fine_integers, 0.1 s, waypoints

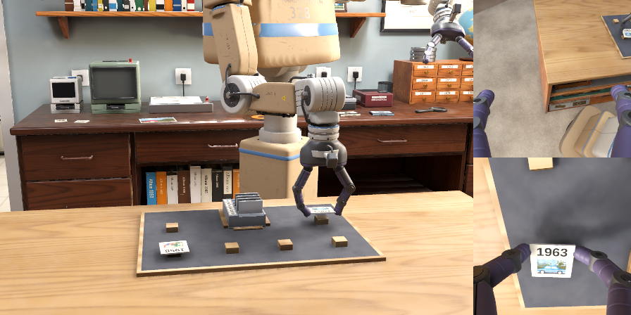R 374 -389 885, 2 3 -100, -77 -64 -3, 46, tips 0 -31 146, 0 31 147. L 430 187 1152, 40 -61 -68, -78 -62 10, 126, tips 0 75 146, 0 -74 147. Base. Camera 879 -1303 1256, -60 76 -25, 78 62 0
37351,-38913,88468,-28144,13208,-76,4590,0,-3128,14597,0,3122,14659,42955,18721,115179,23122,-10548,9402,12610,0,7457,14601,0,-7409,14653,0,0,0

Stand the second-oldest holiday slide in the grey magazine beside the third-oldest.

36617,-39376,90406,-28086,13109,-3899,3122,0,-2586,14508,0,2386,14526,42849,18784,115207,23126,-10554,9424,12610,0,7458,14600,0,-7410,14652,3,1,0
